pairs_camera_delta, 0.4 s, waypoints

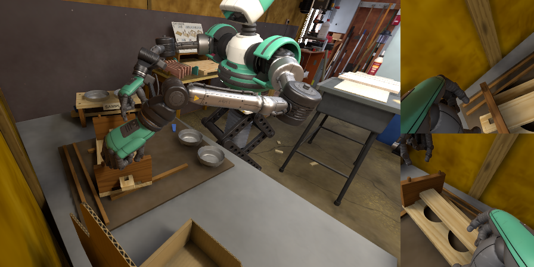R -239 -67 717, 6 93 37, -67 31 -67, 40, tips 15 11 125, 15 88 125, 6 44 74, -10 40 67, -21 39 59. L -189 68 485, -21 73 66, 85 -19 48, 28, tips 15 -16 124, 15 -76 125, 6 -44 75, -10 -40 66, -21 -39 60. Base. Camera 502, 11 -84 -53

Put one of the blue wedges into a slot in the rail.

R: position x=+27 y=-22 z=+53 rotation rx=+2.1 ry=-15.0 rz=-10.0 grip=-14 thumb thumb_x=+0 thumb_y=+7 thumb_z=+0 index index_x=+0 index_y=-13 index_z=+0 middle middle_x=+1 middle_y=+0 middle_z=+0 ring ring_x=+0 ring_y=+0 ring_z=+0 little little_x=+0 little_y=+0 little_z=+0 | L: position x=+0 y=+1 z=+0 grip=-9 thumb thumb_x=+0 thumb_y=-4 thumb_z=+0 index index_x=+0 index_y=+4 index_z=+0 middle middle_x=+1 middle_y=+0 middle_z=+0 ring ring_x=+0 ring_y=+0 ring_z=-1 little little_x=+1 little_y=+0 little_z=+0 | base forward=+0 left=+0 turn_left=+0.0
